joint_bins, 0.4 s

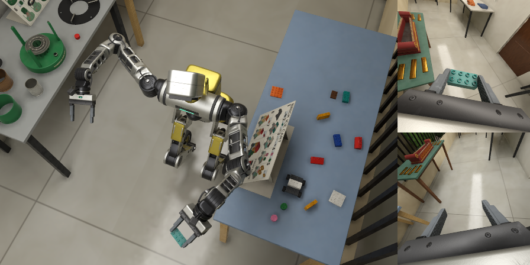R joints 84 124 -58 123 -60 56 -13, 334 -436 310, 79 22 -57, 26 -97 0, 82. L joints 104 23 -39 44 -114 84 -13, 672 222 462, 72 -39 -58, -48 -88 0, 62. Torso joints 285. Base. Camera 853 442 1914, -37 -20 -91, -38 92 -4

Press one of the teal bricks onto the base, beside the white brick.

128 128 128 128 128 128 128 191 128 128 128 127 128 128 128 122 128 36 128 128
